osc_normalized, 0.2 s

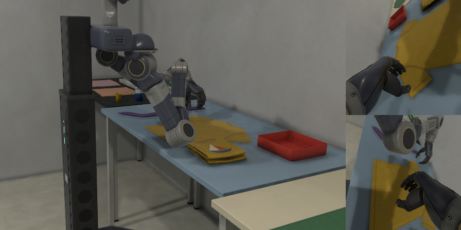R 330 -45 127, 0 0 -100, 53 85 0, 36, tips 15 21 124, 21 72 125, 4 72 125, -12 73 122, -28 75 109. L 568 206 75, 6 3 -100, -39 92 0, 40, tips 15 -19 125, 21 -74 125, 4 -75 125, -12 -75 122, -27 -77 109. Base. Camera -499 -1603 564, 45 86 -25, 89 -46 2

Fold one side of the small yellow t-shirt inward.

[-0.077, 0.191, -0.048, -0.009, 0.004, 0.150, 0.25, 0.000, 0.000, 0.000, 0.000, 0.000, 0.000, 0.000, 0.000, 0.000, 0.000, 0.000, 0.000, 0.000, 0.000, 0.000, 0.040, 0.043, -0.060, 0.011, -0.004, -0.154, 0.16, 0.000, 0.000, 0.000, 0.000, 0.000, 0.000, 0.000, 0.000, 0.000, 0.000, 0.000, 0.000, 0.000, 0.000, 0.000, 0.000, 0.000, 0.000]
